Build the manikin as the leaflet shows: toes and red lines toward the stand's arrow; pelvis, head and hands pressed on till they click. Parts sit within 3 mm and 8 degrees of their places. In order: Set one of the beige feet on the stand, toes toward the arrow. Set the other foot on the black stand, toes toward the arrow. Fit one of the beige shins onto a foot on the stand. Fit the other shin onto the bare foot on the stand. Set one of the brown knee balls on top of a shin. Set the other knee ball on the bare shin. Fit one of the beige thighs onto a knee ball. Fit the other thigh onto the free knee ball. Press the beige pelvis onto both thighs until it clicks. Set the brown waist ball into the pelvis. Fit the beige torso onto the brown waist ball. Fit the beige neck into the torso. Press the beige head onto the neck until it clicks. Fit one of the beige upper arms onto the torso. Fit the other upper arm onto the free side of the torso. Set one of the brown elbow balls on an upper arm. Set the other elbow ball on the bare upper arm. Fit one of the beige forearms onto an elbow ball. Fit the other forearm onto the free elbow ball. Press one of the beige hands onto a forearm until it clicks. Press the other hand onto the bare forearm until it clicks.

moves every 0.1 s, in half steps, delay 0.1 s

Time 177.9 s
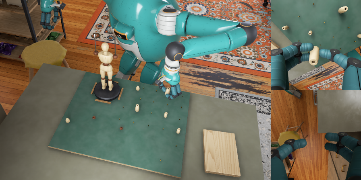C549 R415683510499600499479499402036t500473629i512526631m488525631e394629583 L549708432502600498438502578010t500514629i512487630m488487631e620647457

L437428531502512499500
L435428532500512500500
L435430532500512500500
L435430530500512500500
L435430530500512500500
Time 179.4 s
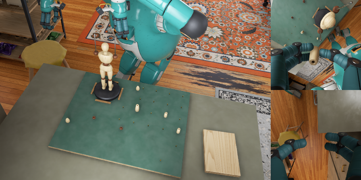C549 R415683510499600499479499402036t500473629i512526631m488525631e394629583 L496654458503600495468506595010t500514629i512487630m488487631e558619431

L487504506
hold
L500502500
hold
Lt500498500i500503498m500504498
L496502497
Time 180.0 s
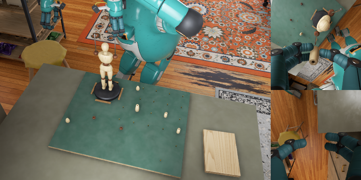C549 R415683510499600499479499402036t500473629i512526631m488525631e394629583 L494654459503600495469506595010t500514629i512488630m488487631e555619431

L496506496498500501500
L496510496
L496510497
L497510499
L500508500
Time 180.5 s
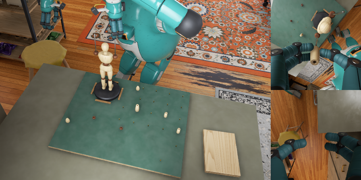C549 R415683510499600499479499402036t500473629i512526631m488525631e394629583 L493657458503600495469506595010t500515630i512488630m488487630e555620430

L500508500
L500508500
L500508500
L500508500
L501508502
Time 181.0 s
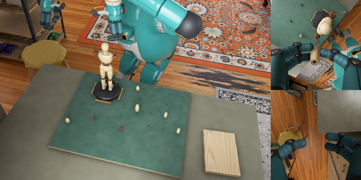C549 R415683510499600499479499402036t500473629i512526631m488525631e394629583 L493659458503600495469506595010t500515630i512488630m488487630e555621429

hold
L500500500
hold
hold
L500510500
L500524500
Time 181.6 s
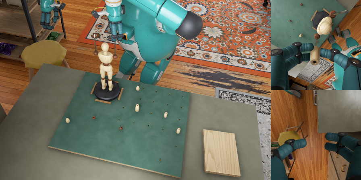C549 R415683510499600499479499402036t500473629i512526631m488525631e394629583 L493660458503600495469506595010t500515630i512488630m488487630e555621429

L500542500
L500554500e505514493
L498560501e505514493
L499556503
L501546502
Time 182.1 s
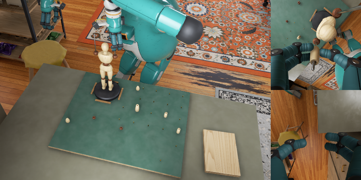C549 R415683510499600499479499402036t500473629i512526631m488525631e394629583 L493673459503600495469506595010t500515630i512488630m488487630e556624428

L500536500
L500522500
hold
hold
Lt500497498i500502499
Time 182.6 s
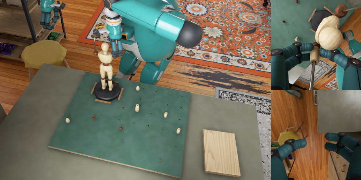C549 R415683510499600499479499402036t500473629i512526631m488525631e394629583 L493680459503600495469506595010t500515630i512488630m488487630e556627426

Lt500499499i500501499m500502499
L499496498t500501500i500499500m500499500
L500490500t500502500i500498500m500498500
L500482500t500503500i500497500m500497500
L500466500t500504500i500496500m500496500
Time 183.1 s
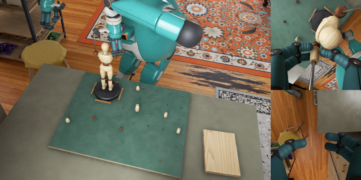C549 R415683510499600499479499402036t500473629i512526631m488525631e394629583 L493677459503600495469506595014t500517630i512486630m488485631e556627426

L500450500i500496500m500496500
L500440500
L500434500500502500500e498474514
L503422496e499470516
L513420489500504500500e504478513
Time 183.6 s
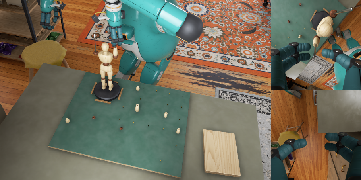C549 R415683510499600499479499402036t500473629i512526631m488525631e394629583 L493662458503600495470506595021t500520630i512482630m488482631e556623429

L537452466502510499500e537502502
L558496442502514499500e568528493
L567528433503514501500e584540494
L565550437503514501500
L557566447502514499500
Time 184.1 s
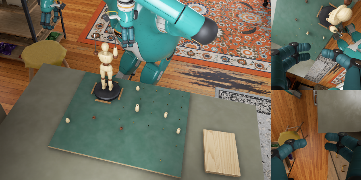C549 R415683510499600499479499402036t500473629i512526631m488525631e394629583 L506658446502600497480503598021t500520630i512482630m488481631e569625429

L547576455502512499500
L539586461502512499500
L531592469503512501500
L522594478501512502500
L519598484500512500500
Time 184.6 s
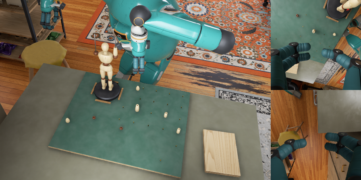C549 R415683510499600499479499402036t500473629i512526631m488525631e394629583 L518684435501600499493501600021t500520630i512482630m488481631e590638432

L513600489500510500500
L509600491501508502500
L505602493501508502500
L503600496501508502500
L502590499500506500500
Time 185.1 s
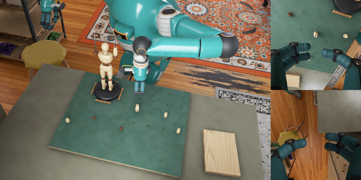C549 R415683510499600499479499402036t500473629i512526631m488525631e394629583 L520712432501600500502500600021t500520630i512482630m488481631e594643432

L502580499500504500500
L500566500501504502500e489506492
L500550500
L500524500
L500508500
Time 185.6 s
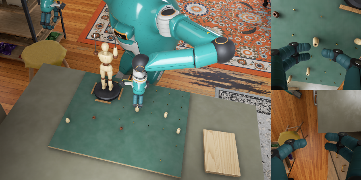C549 R415683510499600499479499402036t500473629i512526631m488525631e394629583 L521728433501600501505499600021t500520630i512482630m488481631e591646429

L500500500
hold
L500502500
L500512500
L500526500
L500538500
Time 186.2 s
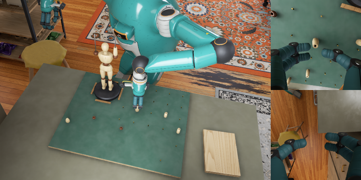C549 R415683510499600499479499402036t500473629i512526631m488525631e394629583 L521731433501600501505499600021t500520630i512482630m488481631e590647429

L502546499
L501546502
L501540502
L500530500
L500522500
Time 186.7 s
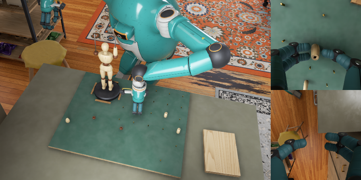C549 R415683510499600499479499402036t500473629i512526631m488525631e394629583 L521742433501600501505499600021t500520630i512482630m488481631e587650426

L500510500
hold
L500500500
hold
Lt500494500i500504500m500504500
Li500505500m500505500
Lt500494500m500505500
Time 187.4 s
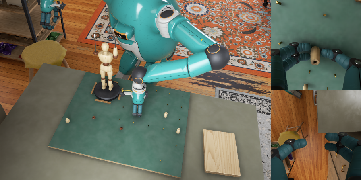C549 R415683510499600499479499402036t500473629i512526631m488525631e394629583 L521743433501600500505500600014t500516630i512485630m488484631e587651426

Li500505500m500505500
Lt500502500i500500501m500501500
Lt500500498i500501499m500501499
Lt500497497i500502498m500502498
hold
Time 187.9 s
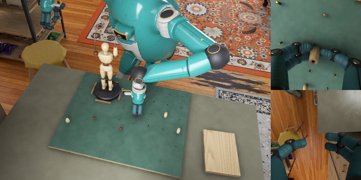C549 R415683510499600499479499402036t500473629i512526631m488525631e394629583 L521743433501600500505500600011t500515629i512487630m488487630e587651426

Lt500496499i500502499m500503499
Lt500497499
hold
Li500503500
hold
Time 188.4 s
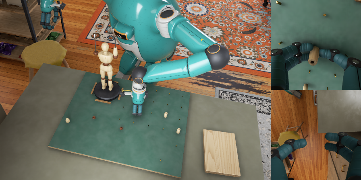C549 R415683510499600499479499402036t500473629i512526631m488525631e394629583 L521743433501600500505500600010t500514629i512487630m488487630e587651426

hold
L500496500
L500488500
L500474500
L500460500
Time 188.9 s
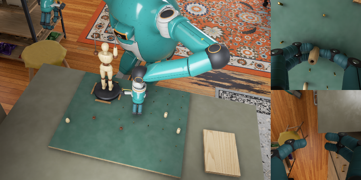C549 R415683510499600499479499402036t500473629i512526631m488525631e394629583 L521741433501600500505500600010t500514629i512487631m488487631e588650427

L500442500500504500500
L496426497498506501500t500497499i500503498m500503499
L490412494498508501500
L482402491499510498500
L471400486497512499500
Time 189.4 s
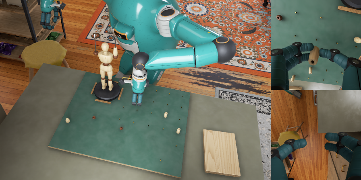C549 R415683510499600499479499402036t500473629i512526631m488525631e394629583 L519719431500600499511501599010t500514629i512488630m488487631e591645430

L460402482498512501500
L452410484498512501500e460478486
L444412485498514501500
L437412491498514501500
L435416499497514499500
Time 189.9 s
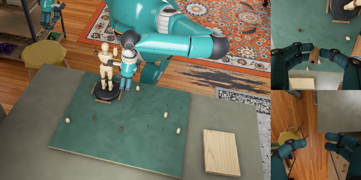C549 R415683510499600499479499402036t500473629i512526631m488525631e394629583 L504693427499600497524503597010t500514629i512488630m488487631e580639426

L436420510497514499500
L434420519496514502500
L437422531496514502500e431462501
L443424544498514501500
L448426557496514502500
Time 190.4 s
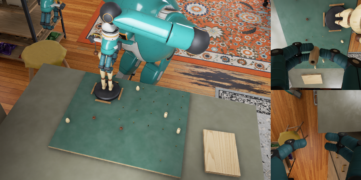C549 R415683510499600499479499402036t500473629i512526631m488525631e394629583 L487671434498600495537505593010t500514629i512488630m488487631e560630425

L452434566496514500500
L459440574497514499500
L466446579498512501500
L472456579498512501500e452462526
L476470570498512501500
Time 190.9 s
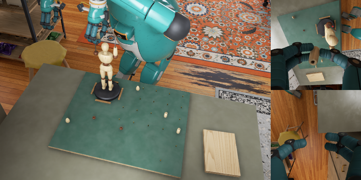C549 R415683510499600499479499402036t500473629i512526631m488525631e394629583 L476655454496600493548508587010t500514629i512488630m488487631e543620431

L483490551498510501500
L486506531498508501500
L493508512
L499504503
hold
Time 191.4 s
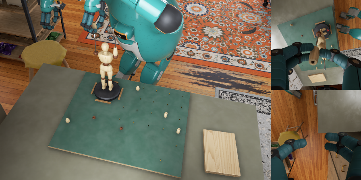C549 R415683510499600499479499402036t500473629i512526631m488525631e394629583 L473655462495600491553510584010t500514629i512488630m488487631e538618433

hold
L500502500
L498504501503500501500
L496508502
L496510502503500501500
L496510502503500501500
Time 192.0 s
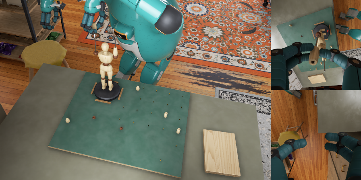C549 R415683510499600499479499402036t500473629i512526631m488525631e394629583 L473656463495600493553509584010t500514629i512488630m488487631e538619432

L498510501
L498508501
L500506500
L500508500
L500510500
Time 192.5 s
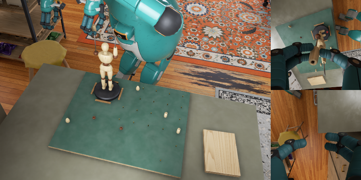C549 R415683510499600499479499402036t500473629i512526631m488525631e394629583 L472658463495600494553508584010t500514629i512488630m488487631e538620432

L500510500
L501506502
hold
hold
hold
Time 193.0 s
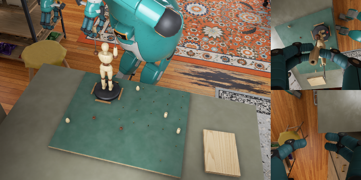C549 R415683510499600499479499402036t500473629i512526631m488525631e394629583 L473660463495600494553508585010t500514629i512488630m488487631e538621431

L500516500
L497532499
L499548498e505514491
L500558500e505518488
L500560500e503520487
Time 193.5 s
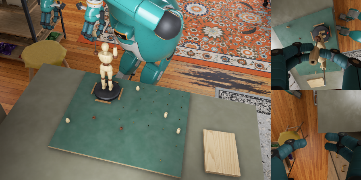C549 R415683510499600499479499402036t500473629i512526631m488525631e394629583 L472668463495600494553508584010t500514629i512488630m488487631e539624429

L498556501
L500544500
L500530500
L500514500
hold
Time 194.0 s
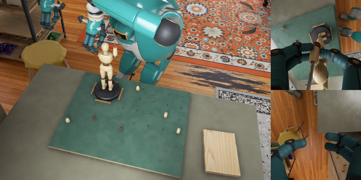C549 R415683510499600499479499402036t500473629i512526631m488525631e394629583 L472680463495600494553508584010t500514629i512488630m488487631e538628427

hold
hold
Lt500499500i500502499m500502499
L500496500t500500499i500501500m500501500
L500490500t500501500i500498500m500498500
L500482500t500503500i500497500m500497500
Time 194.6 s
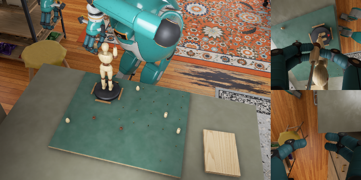C549 R415683510499600499479499402036t500473629i512526631m488525631e395629583 L472679463495600494553508584011t500515630i512488630m488487631e538628427

L500466500t500503500i500496500m500496500
L500450500
L500438500i500498500
L499430498e502470517
L500420491500496500500i500499500e504468518
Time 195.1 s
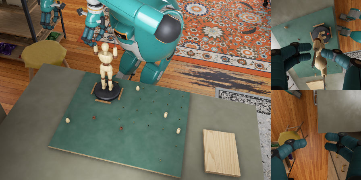C549 R415683510499600499479499402036t500473629i512526631m488525631e394629583 L472667463495600494553508584018t500518629i512484631m488483631e539622430

L499420476502492499500e502472517
L498456443502486499500
L499504411502482499500
L499538398504480498500
L498556405504480498500
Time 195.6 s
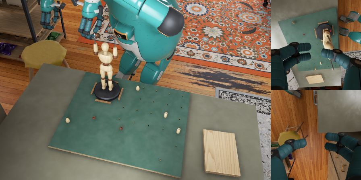C549 R415683510499600499479499402036t500473629i512526631m488525631e394629583 L472656448496600495543506590019t500519630i512483631m488483631e542623429

L497568417502482499500
L497574426502482499500
L499584436502482499500e514532484
L500592446502484499500
L499596458502484499500
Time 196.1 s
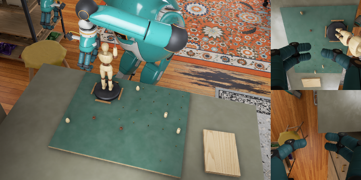C549 R415683510499600499479499402036t500473629i512526631m488525631e394629583 L472677427498600498526502596019t500519630i512483631m488483631e546633424

L498602465502484499500
L497604477500486500500
L499608485500486500500
L500606491502488499500e497538490
L499606494502490499500e496534491
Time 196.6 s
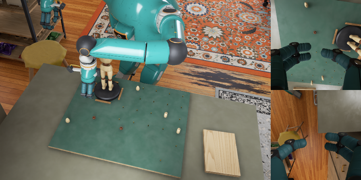C549 R415683510499600499479499402036t500473629i512526631m488525631e394629583 L471706420500600499512501599019t500519630i512483631m488483631e546646420

L498598496500490500500
L499588498500492500500
L500572500
L500552500500496500500
L500528500
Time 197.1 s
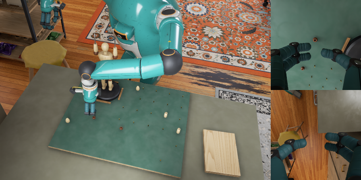C549 R415683510499600499479499402036t500473629i512526631m488525631e394629583 L471729419501600500506500600019t500519630i512483631m488483631e544654418

hold
hold
hold
hold
L502510499t500498499i500501499m500501499
L502522499t500496499i500503499m500503499
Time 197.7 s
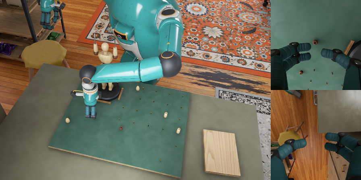C549 R415683510499600499479499402036t500473629i512526631m488525631e394629583 L471733419501600500504500600018t500519629i512483631m488483631e543656418

L500532500t500499500i500501500m500501500
L500536500t500498499i500502499m500502499
L502536499t500501500i500499500m500499500
L502532499t500499500i500501500m500501500
L500526500t500500501i500500501m500500501
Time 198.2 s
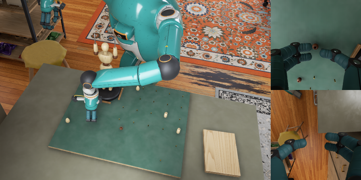C549 R415683510499600499479499402036t500473629i512526631m488525631e394629583 L472742419501600500505500600014t500516629i512484630m488485630e542660418

L498518501t500500501
L500510500
hold
hold
hold
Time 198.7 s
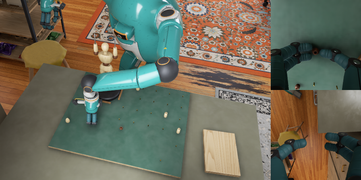C549 R415683510499600499479499402036t500473629i512526631m488525631e394629583 L472745419501600500505500600014t500516630i512485631m488485631e542662418

Lt500495500i500505500m500505500
hold
Li500505500m500505500
Lt500496500i500505500m500505500
Lt500501500i500501500m500501500
Lt500500498i500501499m500501498
